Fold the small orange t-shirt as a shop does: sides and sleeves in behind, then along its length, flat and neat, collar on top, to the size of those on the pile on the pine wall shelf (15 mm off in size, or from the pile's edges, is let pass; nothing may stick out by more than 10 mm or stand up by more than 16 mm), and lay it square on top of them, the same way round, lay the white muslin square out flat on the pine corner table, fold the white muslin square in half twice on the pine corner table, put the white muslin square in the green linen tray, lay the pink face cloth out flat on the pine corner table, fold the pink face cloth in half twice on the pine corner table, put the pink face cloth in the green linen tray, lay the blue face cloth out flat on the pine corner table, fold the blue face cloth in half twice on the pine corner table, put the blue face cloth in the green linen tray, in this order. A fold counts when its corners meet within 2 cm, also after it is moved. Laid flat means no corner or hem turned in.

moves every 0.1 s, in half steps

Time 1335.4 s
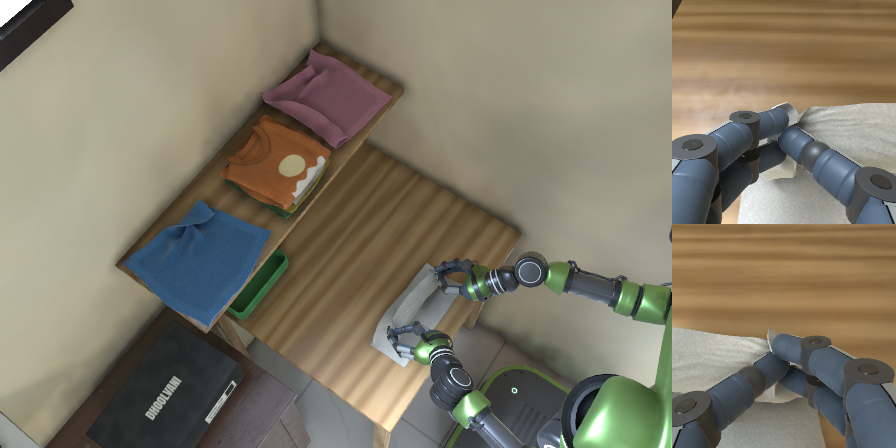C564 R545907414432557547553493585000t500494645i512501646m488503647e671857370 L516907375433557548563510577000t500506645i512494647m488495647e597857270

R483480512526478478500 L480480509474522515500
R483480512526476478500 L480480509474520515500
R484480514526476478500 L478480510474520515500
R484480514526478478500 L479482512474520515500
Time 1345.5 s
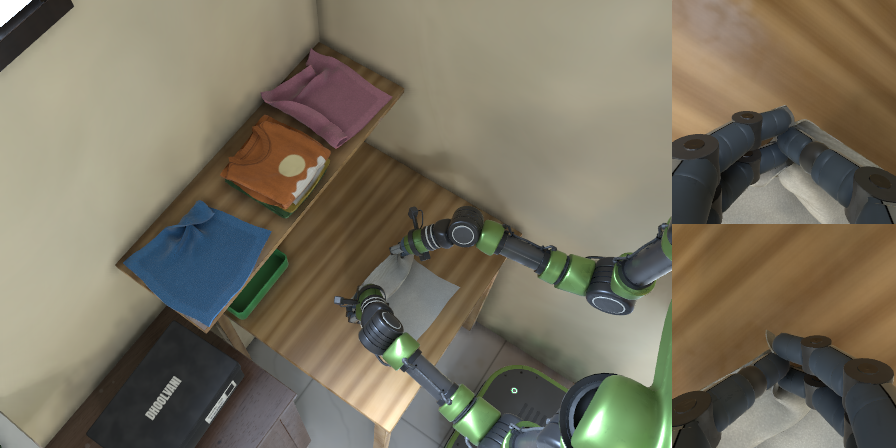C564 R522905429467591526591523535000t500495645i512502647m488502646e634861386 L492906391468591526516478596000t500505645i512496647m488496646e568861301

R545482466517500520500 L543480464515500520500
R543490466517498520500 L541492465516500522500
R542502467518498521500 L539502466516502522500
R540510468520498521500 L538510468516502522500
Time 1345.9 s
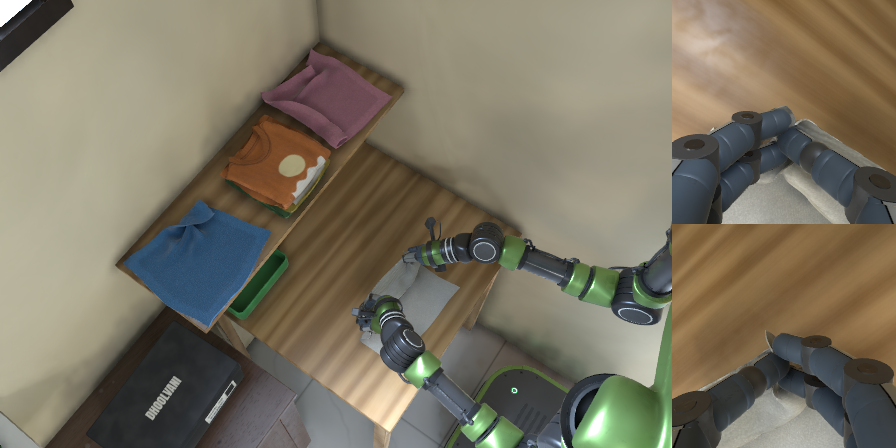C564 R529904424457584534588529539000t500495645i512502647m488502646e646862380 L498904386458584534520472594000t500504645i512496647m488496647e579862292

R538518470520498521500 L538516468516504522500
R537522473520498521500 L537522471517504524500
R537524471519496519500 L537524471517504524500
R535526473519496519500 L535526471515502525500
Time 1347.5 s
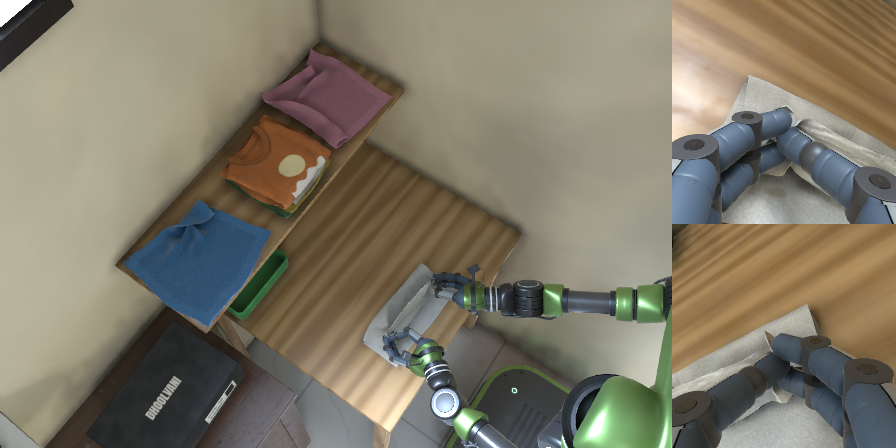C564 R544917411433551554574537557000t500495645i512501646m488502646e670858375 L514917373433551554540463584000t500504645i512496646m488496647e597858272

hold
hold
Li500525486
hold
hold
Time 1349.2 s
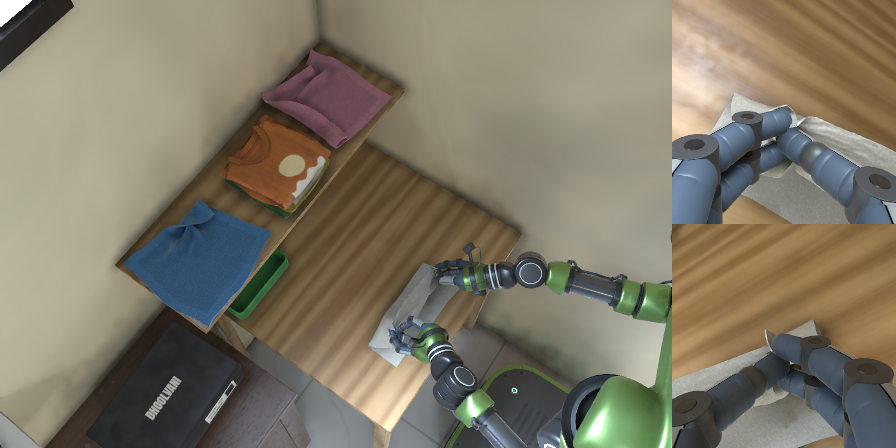C564 R545902413441570541576530557000t500495644i512501647m488501646e671857371 L517902374443570542530470591000t500504645i512496647m488496647e598857268

R515444495488498479500 L513444489483500482500
R516444492488498479500 L515442489483502480500
R518442490488496479500 L514442487483502480500
R518442490488496479500 L516442486483502482500
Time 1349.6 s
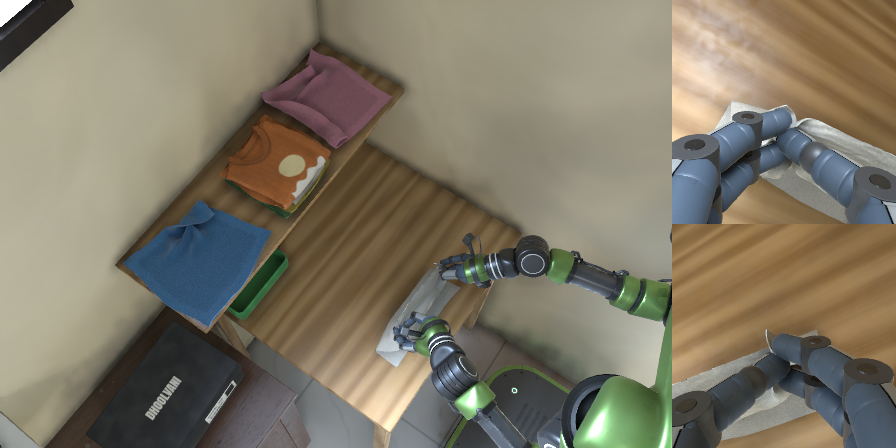C564 R547893412449579535578525557000t500495644i512502647m488501646e670857371 L519893372450579536528475593000t500504645i512496647m488496647e597857270

R520444489488496479500 L518446483483502482500
R523448486489498480500 L520448483484502484500
R526454483492498482500 L523454482487504486500i500525485
R530460481492496484500 L527460480487504487500
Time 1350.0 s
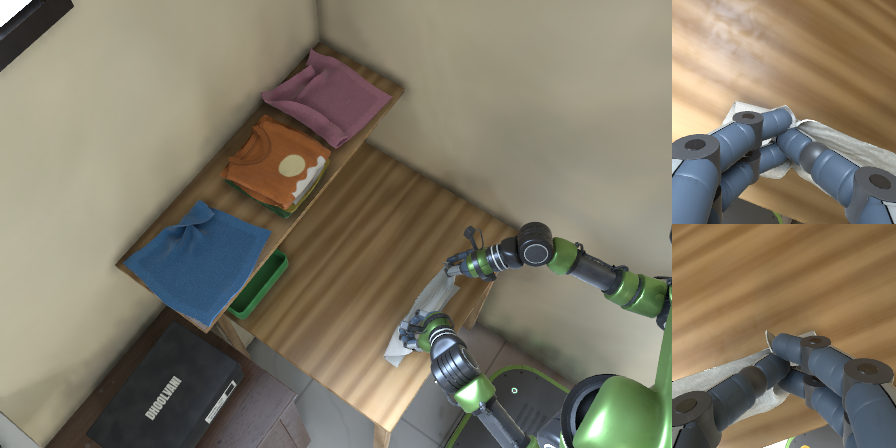C564 R551885410457586530580520557000t500495644i512502647m488501646e667858372 L522885370458586530527481594000t500504645i512496647m488496647e595858272

R531466479494496487500 L530466477490504491500
R531470479494496489500 L530470477491504492500
R527476480496496489500 L527476480491504492500
R517484488496496489500 L517484488491504492500
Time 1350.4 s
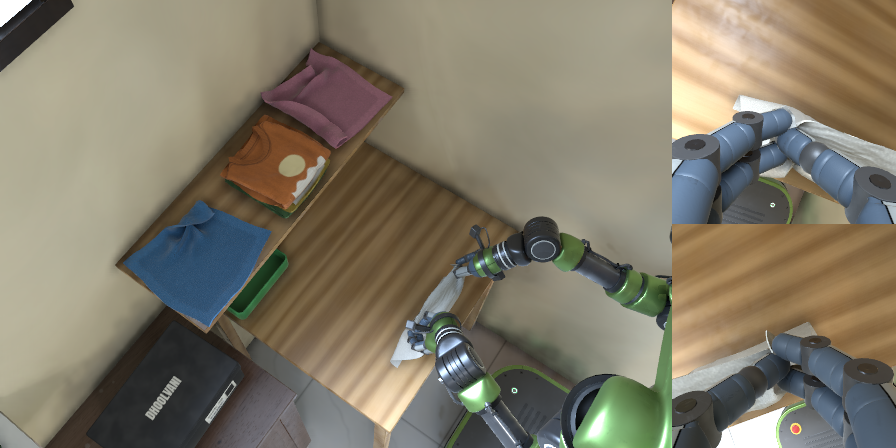C564 R555881407462589526580517558000t500495644i512502647m488501646e667858372 L527881366463589526529484594000t500504645i512496647m488496647e595858272

R500498500496496489500 L500496500491504492500
R483510512494496489500 L483510512493504492500
R466522524494496489500 L466522524492504490500
R456530532494496489500 L456530532492504490500
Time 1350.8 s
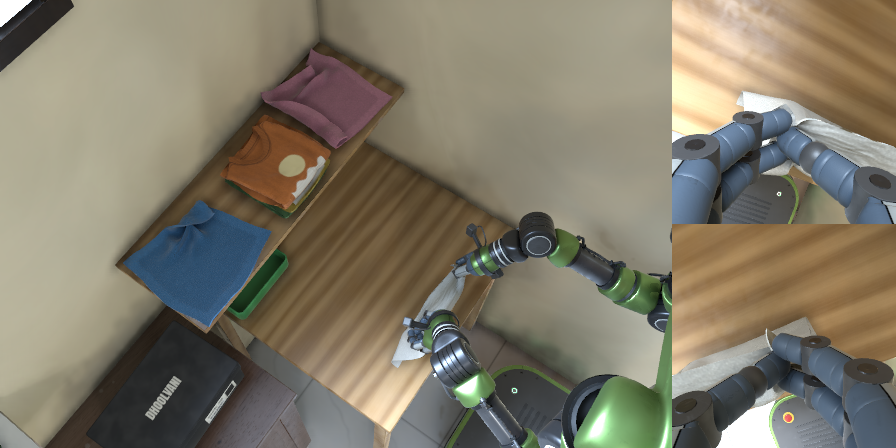C564 R554881407467592523579513559000t500495644i512502647m488501646e662860373 L526881367468592523530487594000t500504645i512496647m488496647e592860276

R451534536495496491500 L448534534491504492500
R449536536495496491500 L447538537491504492500
R450540538495496491500 L447540537493504492500
R449542536494496489500 L449542536493504492500
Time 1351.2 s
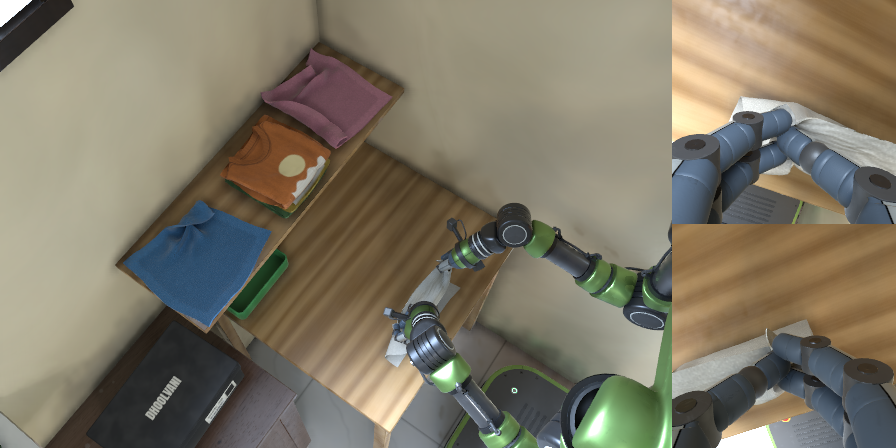C564 R546887413472594520579511561000t500495644i512502647m488501646e651861378 L518887373472594520532490594000t500504645i512496647m488496647e584861286

R449546536494494489500 L448546534493504492500
R447548537494496489500 L449548536490504491500
R448548539494496489500 L447548537490504491500
R447548537494494489500 L447548537490504491500
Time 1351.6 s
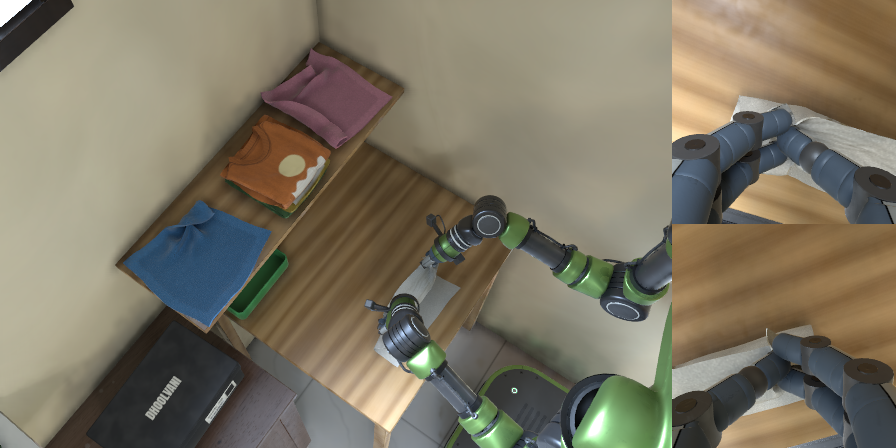C564 R539894418476596516578509562000t500495644i512502647m488501646e639862383 L510894378477596516533492594000t500504645i512496647m488496647e576862294

R449548536494494489500 L447550537492506490500
R449550536494494487500 L449550536492506490500
R448550539494494487500 L447550537492506490500
R448552539494492487500 L447552537490508489500
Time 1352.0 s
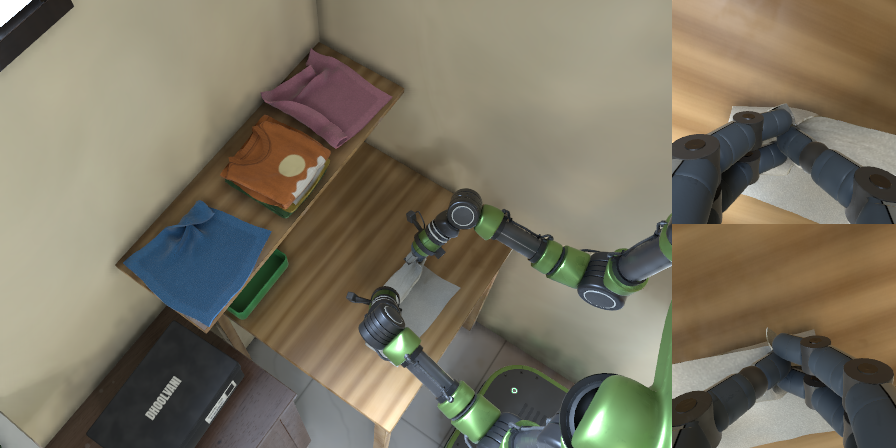C564 R529903425483598512576506564000t500495644i512502647m488501646e628860389 L501903385484598512536495593000t500504645i512496647m488496647e567860303

R446552540493490485500 L445554538490508489500
R446554540491490486500 L445554538489510487500
R443554538491490486500 L445554538490510489500
R450548534492490488500 L450548534490510489500
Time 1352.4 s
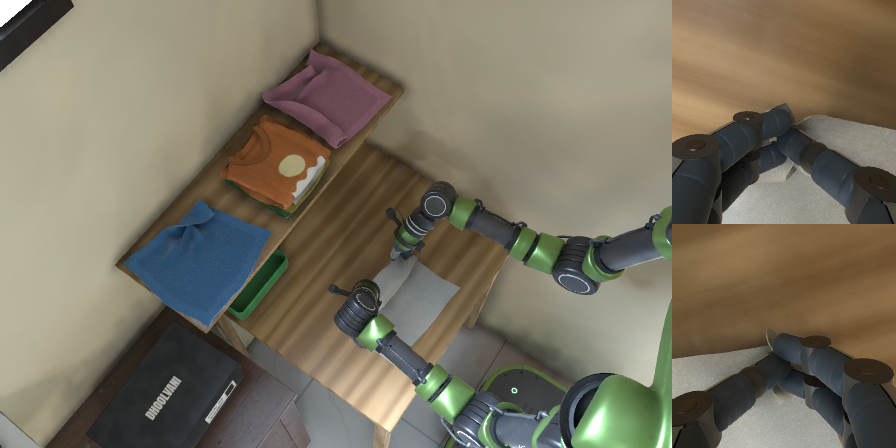C564 R521912431490599506573503568000t500495644i512502647m488501646e615856397 L492912391491599507540498592000t500504645i512496647m488496647e555856313

R466532524 L466532524
hold
R497504503499498498500
hold
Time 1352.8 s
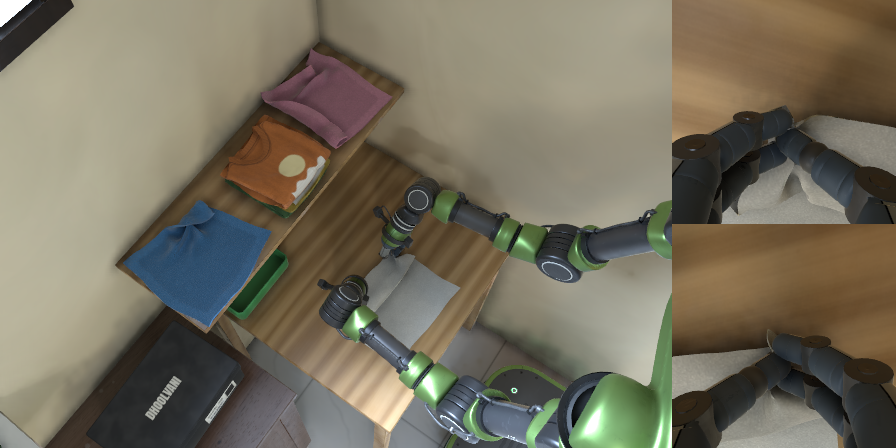C564 R516916434494600504571502570000t500495644i512502647m488501646e608852401 L488917394494600504543499590000t500504645i512496647m488496647e548852319

hold
hold
hold
hold
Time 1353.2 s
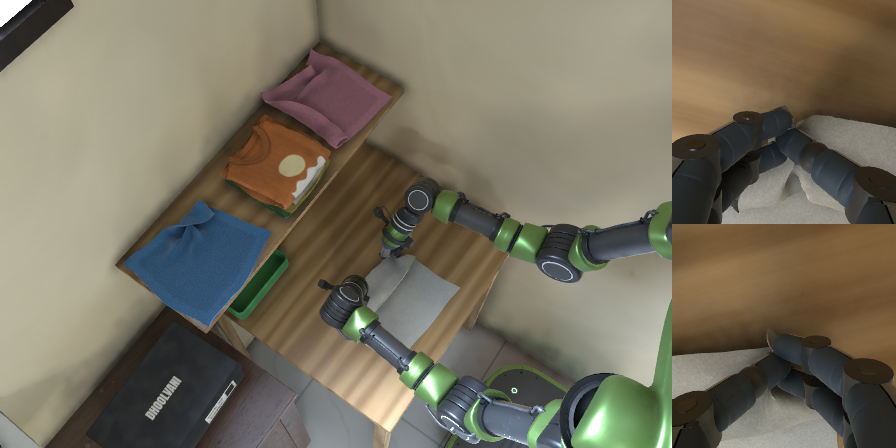C564 R516916434494600504571502570000t500496644i512502647m488501646e607852402 L488917394494600504543499590000t500504645i512496647m488496647e548852319

R501498502 L499500498
hold
hold
hold
hold
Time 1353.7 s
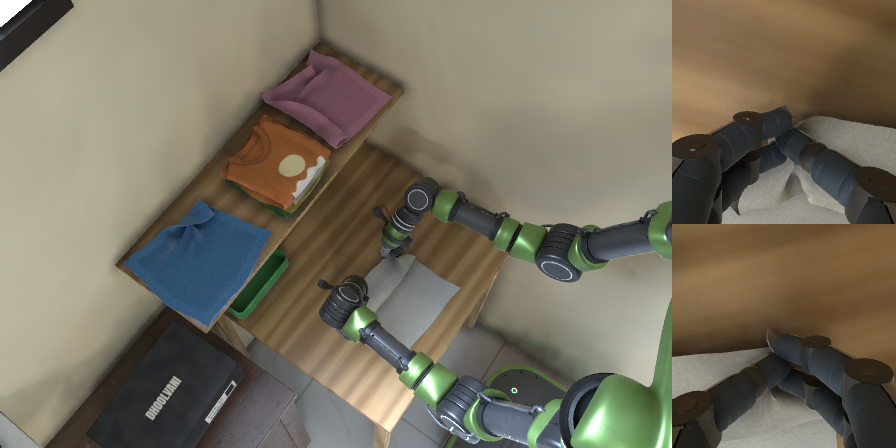C564 R516916434494600504571502570000t500495644i512502647m488501646e607852402 L488917394494600504543499590000t500504645i512496647m488496647e548852319

R495498504500508500500 L488498508500492500500
R488498508500516500500 L477498518500486500500
R484498514498520501500 L469498525501480497500
R480500517498522501500 L465500529501478497500
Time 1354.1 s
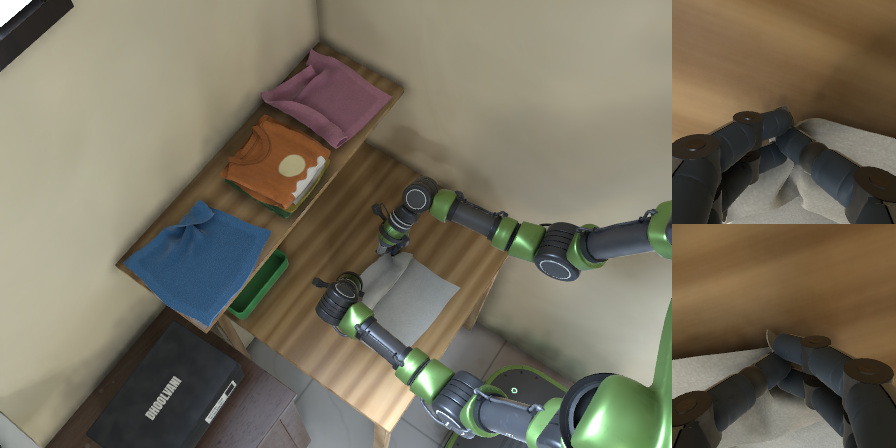C564 R514916436494600504576502565000t500495644i512502647m488501646e606851402 L484917397495600504536498593000t500504645i512496647m488496647e546851321

R479504518497520499500 L467504526499480498500
R477506518497518499500 L467506526499482498500
R476510517497514497500 L470510523499484496500
R476514517497512497500 L473512520499488496500
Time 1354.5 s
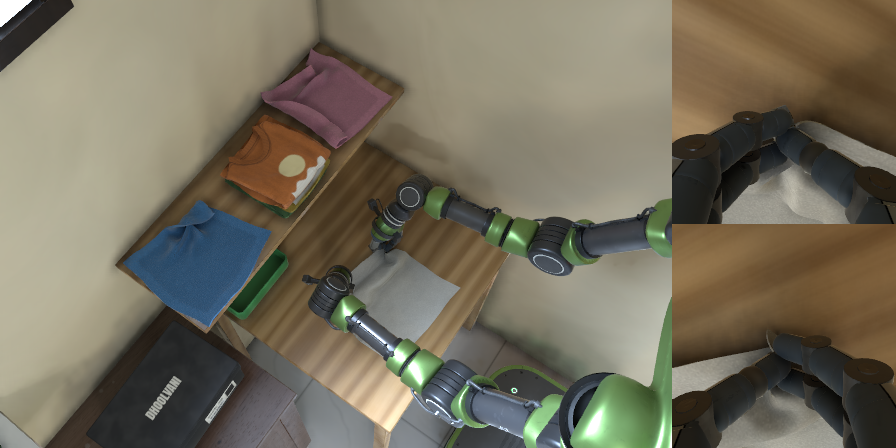C564 R510918439496600502582502557000t500496644i512502647m488501646e602849404 L479918401496600503527498596000t500504645i512496647m488496646e541847325

R479514513497510497500i500474484 L478514516499490496500
R483514512499506496500 L483516512497494497500
R486514509499504496500 L489516510497496497500
R489514506499502496500 L490514508497498497500
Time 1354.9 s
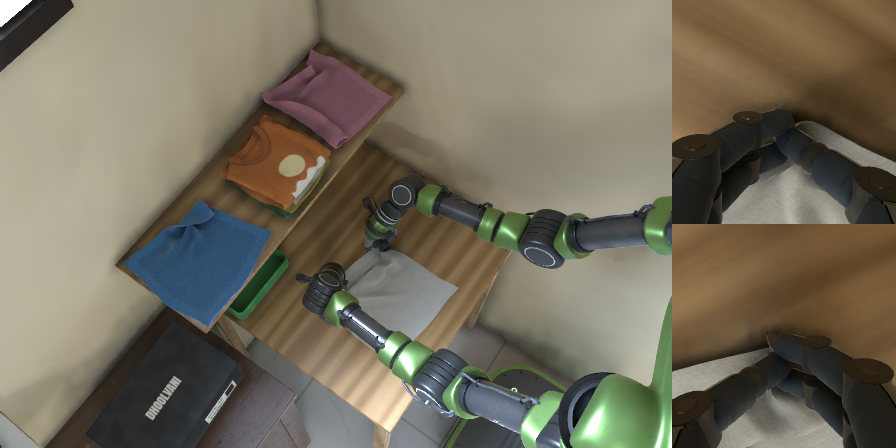C564 R507920441498600501584501554000t500496644i512502647m488501646e597845407 L476921403498600501523499597000t500504645i512496647m488496646e536842329

R489514504 L492514507
R492514503497500497500 L494512506497500497500
R494510502 L496508506
L499504503499500498500
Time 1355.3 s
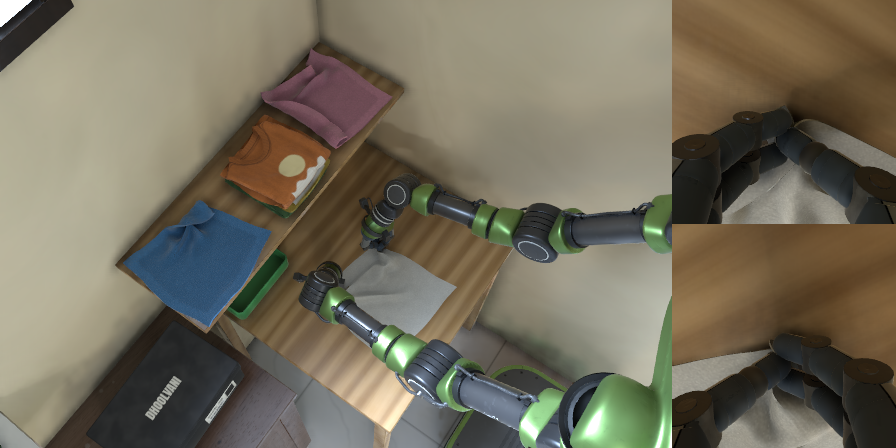C564 R506923441500600500584500554000t500496644i512502647m488501646e594842409 L475923405500600500523500597000t500504645i512496647m488496646e532838333

hold
hold
hold
hold
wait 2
